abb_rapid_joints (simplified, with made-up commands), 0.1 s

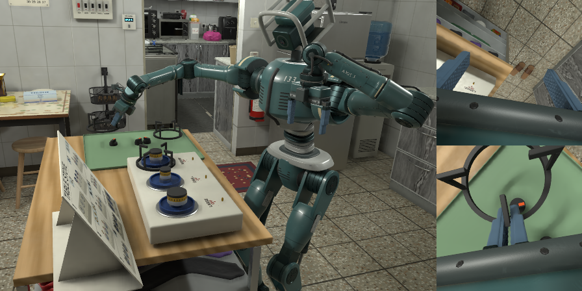R joints 91 73 -98 85 -119 72 72, 520 -563 117, 31 -42 -85, -80 -60 1, 6. L joints 114 73 -77 129 120 -113 63, 289 284 298, 0 1 -100, 1 100 1, 110. Torso joints 418. Base. Camera 1191 970 632, -60 -72 -35, -78 62 4
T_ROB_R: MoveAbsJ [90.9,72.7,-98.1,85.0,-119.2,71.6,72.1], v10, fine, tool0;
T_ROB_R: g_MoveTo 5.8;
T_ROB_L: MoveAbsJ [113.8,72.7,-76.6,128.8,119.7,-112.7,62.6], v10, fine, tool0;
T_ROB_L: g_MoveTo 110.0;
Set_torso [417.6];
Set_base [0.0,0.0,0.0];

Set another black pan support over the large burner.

T_ROB_R: MoveAbsJ [97.3,71.2,-101.3,93.2,-118.4,75.1,72.8], v400, fine, tool0;
T_ROB_R: g_MoveTo 0.0;
T_ROB_L: MoveAbsJ [114.4,72.6,-76.8,128.6,120.0,-112.8,62.6], v30, fine, tool0;
Set_torso [415.5];
Set_base [0.1,0.1,0.0];
